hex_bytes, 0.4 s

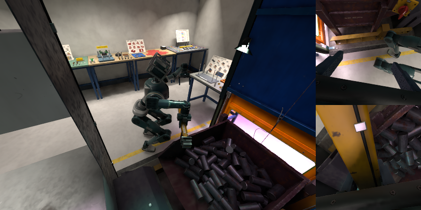R 217 775 728, -1 98 -18, 100 1 -3, 40. L 317 652 1292, 4 85 -52, -100 0 -9, 110. Base. Camera 1548, 0 60 80, 100 0 0

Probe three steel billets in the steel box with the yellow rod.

800800800800800800FED80080080080080080000062F8597CD
